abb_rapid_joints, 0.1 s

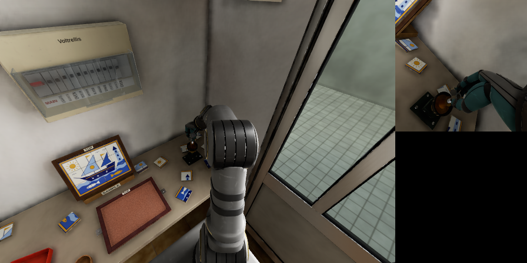R joints 36 15 3 107 39 32 -65, 484 -192 157, 0 0 -100, 100 5 0, 12, tips 13 27 104, 20 50 105, 6 52 105. Torso joints 540. Base. Camera 8 110 699, 61 -43 -67, -58 -82 0
MoveAbsJ [36.2,15.4,3.2,107.3,39.4,32.3,-65.4], vmax, fine, tool0;
g_MoveTo 11.8;
Set_thumb [13.0,26.8,104.2];
Set_index [20.4,50.4,105.1];
Set_middle [5.8,51.9,105.4];
Set_torso [539.6];
Set_base [0.0,0.0,0.0];

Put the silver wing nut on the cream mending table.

MoveAbsJ [33.8,13.1,4.0,110.1,38.4,31.1,-62.9], vmax, fine, tool0;
g_MoveTo 0.0;
Set_thumb [13.4,34.7,102.0];
Set_index [19.7,46.8,104.0];
Set_middle [5.5,47.9,103.9];
Set_base [-0.1,0.1,0.0];
